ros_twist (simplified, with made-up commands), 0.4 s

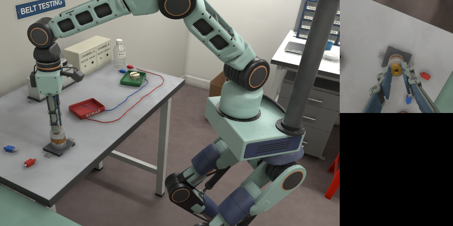R 611 -68 94, 1 0 -100, 15 99 0, 24. Base. Camera 577 816 659, -30 -80 -52, -95 31 6

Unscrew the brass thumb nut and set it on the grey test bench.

twist: {linear: {x: 0.000, y: 0.000, z: 0.000}, angular: {x: -0.01, y: 0.00, z: 1.65}}
gripper: {position: 0.018}
cmd_vel: {linear: {x: 0.000, y: 0.000}, angular: {z: 0.000}}
